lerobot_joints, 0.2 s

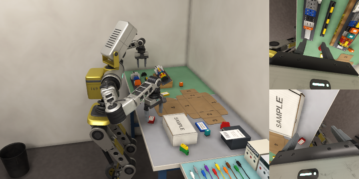R joints 104 79 -86 130 -76 102 -86, 310 -302 175, 0 0 -100, -67 -74 0, 110. L joints 81 110 -60 123 103 -106 -65, 236 458 199, 0 2 -100, 98 18 0, 50. Torso joints 397. Base. Camera 261 -1443 896, -4 90 -44, 100 3 -4
{"right_j1.pos": 103.7, "right_j2.pos": 79.4, "right_j3.pos": -85.7, "right_j4.pos": 130.0, "right_j5.pos": -76.4, "right_j6.pos": 101.8, "right_j7.pos": -85.5, "right_grip.pos": 100, "left_j1.pos": 80.5, "left_j2.pos": 110.5, "left_j3.pos": -60.3, "left_j4.pos": 122.5, "left_j5.pos": 103.4, "left_j6.pos": -106.0, "left_j7.pos": -65.1, "left_grip.pos": 45, "t1.pos": 397.2, "forward.pos": 0.0, "left.pos": 0.0, "turn_left.pos": 0.0}

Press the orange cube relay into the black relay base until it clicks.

{"right_j1.pos": 103.5, "right_j2.pos": 79.4, "right_j3.pos": -85.8, "right_j4.pos": 130.0, "right_j5.pos": -76.7, "right_j6.pos": 101.6, "right_j7.pos": -85.6, "right_grip.pos": 100, "left_j1.pos": 74.0, "left_j2.pos": 97.0, "left_j3.pos": -51.8, "left_j4.pos": 112.7, "left_j5.pos": 100.6, "left_j6.pos": -110.0, "left_j7.pos": -60.5, "left_grip.pos": 45, "t1.pos": 398.8, "forward.pos": 0.0, "left.pos": 0.0, "turn_left.pos": 0.0}
